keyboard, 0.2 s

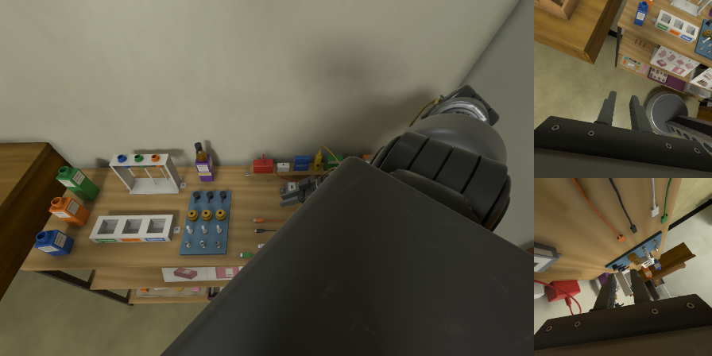R 60 695 427, -83 56 2, -21 -27 -94, 25. L -658 456 -200, -9 87 49, 98 0 19, 25. Base. Head -48 53. Camera 814, 0 80 60, 100 0 0

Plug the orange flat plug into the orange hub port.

R> a16 f23 s11 i10 q8 j3
